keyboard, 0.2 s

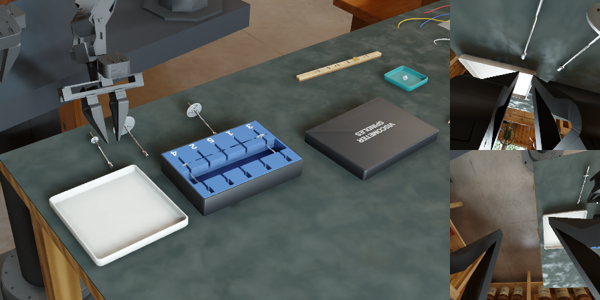R -355 510 845, -5 100 -2, 73 5 68, 66. L -185 684 957, 22 85 -48, 86 7 51, 19. Camera 744, 2 60 80, 100 -3 0

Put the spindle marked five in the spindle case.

L> a18 f9 w10 i1 l1
